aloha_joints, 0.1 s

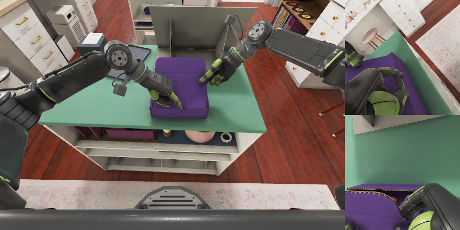R joints 89 41 -93 75 127 -72 68, 510 -106 846, -52 79 -34, 51 -3 -86, 2, tips 15 35 124, 22 53 123, 6 51 125, -10 43 56, -22 42 51. L joints 69 35 -68 102 93 -69 -32, 438 37 800, 3 -2 -100, 3 100 -2, 0, tips 33 -78 94, 31 -113 120, 5 -40 64, -10 -38 59, -22 -38 54. Torso joints 262. Base. Head 0 55. Camera 93 0 1225, 57 0 -82, 0 -100 0
[1.206, 0.617, -1.187, 1.775, 1.621, -1.199, -0.561, 0.00, 0.033, -0.078, 0.094, 0.031, -0.113, 0.120, 0.005, -0.040, 0.064, -0.010, -0.038, 0.059, -0.022, -0.038, 0.054, 1.547, 0.712, -1.628, 1.303, 2.210, -1.257, 1.184, 0.02, 0.015, 0.035, 0.124, 0.022, 0.053, 0.123, 0.006, 0.051, 0.125, -0.010, 0.043, 0.056, -0.022, 0.042, 0.051, 0.262, 0.000, 0.000, 0.000, 0.000, 0.960]

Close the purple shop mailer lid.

[1.222, 0.611, -1.189, 1.771, 1.614, -1.216, -0.547, 0.00, 0.032, -0.078, 0.094, 0.027, -0.107, 0.122, 0.005, -0.040, 0.064, -0.010, -0.037, 0.059, -0.021, -0.037, 0.055, 1.547, 0.712, -1.629, 1.304, 2.209, -1.257, 1.185, 0.00, 0.015, 0.047, 0.120, 0.022, 0.051, 0.123, 0.005, 0.043, 0.121, -0.011, 0.043, 0.056, -0.021, 0.042, 0.051, 0.262, 0.000, 0.000, 0.000, 0.003, 0.960]
